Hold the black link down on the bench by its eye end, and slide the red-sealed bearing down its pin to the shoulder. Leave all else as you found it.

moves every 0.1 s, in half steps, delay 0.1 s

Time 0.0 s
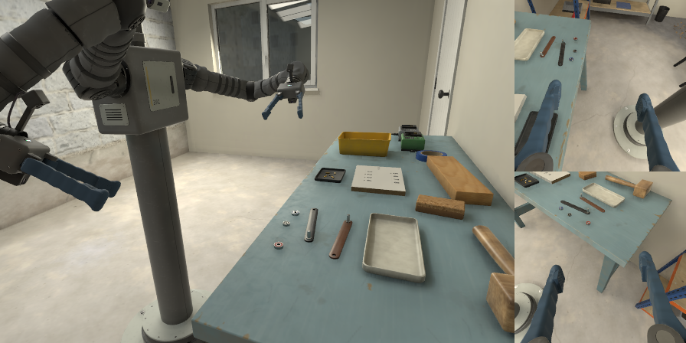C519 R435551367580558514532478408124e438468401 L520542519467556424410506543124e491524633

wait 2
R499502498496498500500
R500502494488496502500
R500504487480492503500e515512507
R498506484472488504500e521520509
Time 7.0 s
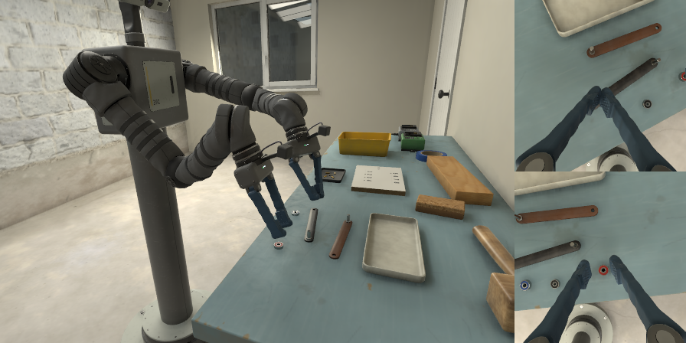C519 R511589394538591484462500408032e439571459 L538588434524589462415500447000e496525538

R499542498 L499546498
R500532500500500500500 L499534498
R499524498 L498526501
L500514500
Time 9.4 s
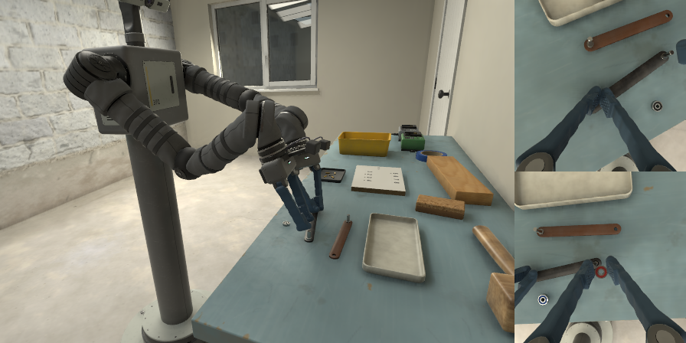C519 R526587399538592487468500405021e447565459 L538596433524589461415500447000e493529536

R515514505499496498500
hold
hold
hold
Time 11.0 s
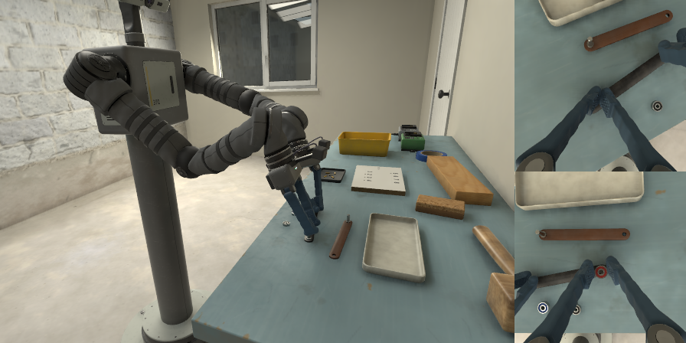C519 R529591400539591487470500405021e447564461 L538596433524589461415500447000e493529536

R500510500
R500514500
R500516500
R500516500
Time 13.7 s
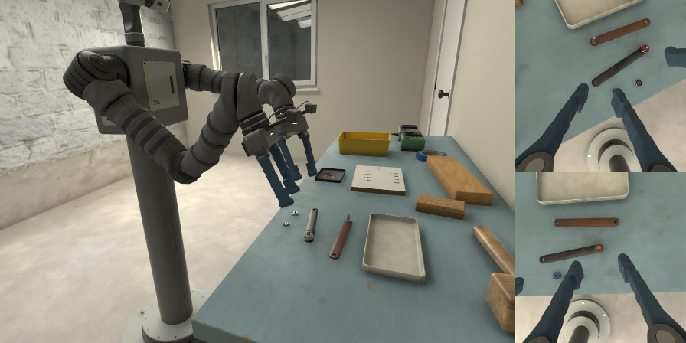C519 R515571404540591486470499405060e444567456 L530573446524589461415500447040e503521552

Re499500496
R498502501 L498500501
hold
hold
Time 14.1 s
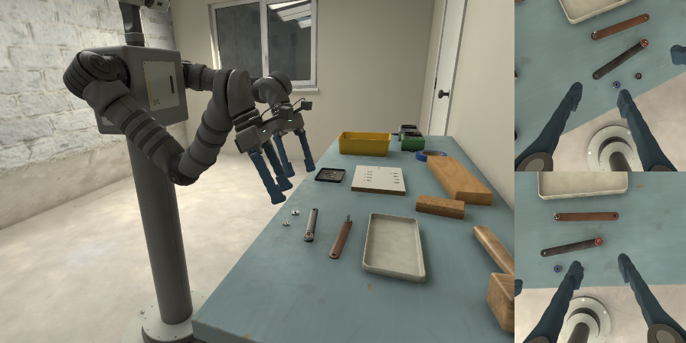C519 R512570405539591487470500405060e443568456 L529572448524589461415500447060e505520556

hold
hold
hold
hold
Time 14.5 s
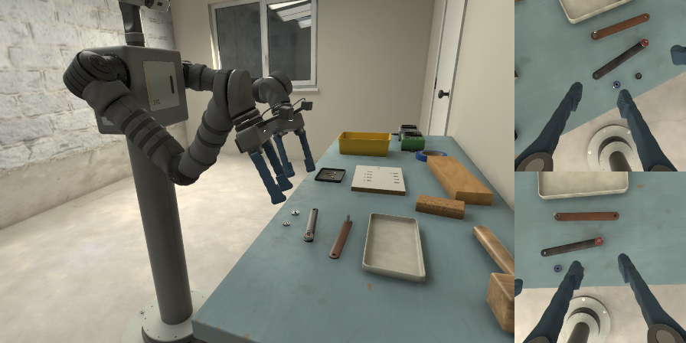C519 R512570405539591487470500405060e443568455 L529572448524589461415499447060e505520556

hold
hold
hold
hold
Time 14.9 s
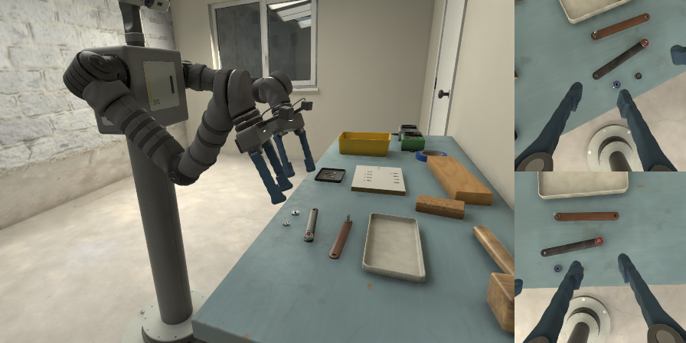C519 R512570405539591487470500405060e443568455 L529572448524589461415499447060e505520556

done
